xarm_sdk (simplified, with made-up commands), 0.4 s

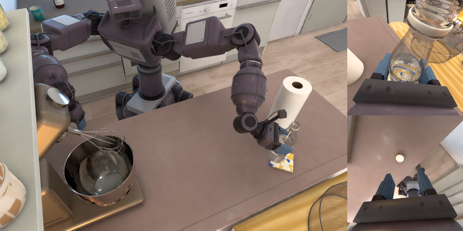R 734 103 1040, -1 -1 -100, 15 -99 1, 55. L 445 863 1045, -20 91 -36, 98 21 0, 61. Camera 1096 735 1783, -59 -31 -75, -46 89 0
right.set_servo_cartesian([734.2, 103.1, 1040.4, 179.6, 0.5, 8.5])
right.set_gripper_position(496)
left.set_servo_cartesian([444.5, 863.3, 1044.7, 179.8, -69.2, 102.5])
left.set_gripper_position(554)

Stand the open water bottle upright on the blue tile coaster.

right.set_servo_cartesian([734.1, 102.5, 1040.6, 179.6, 0.5, 8.5])
left.set_servo_cartesian([433.7, 889.0, 1020.4, 179.6, -69.1, 102.6])
left.set_gripper_position(506)
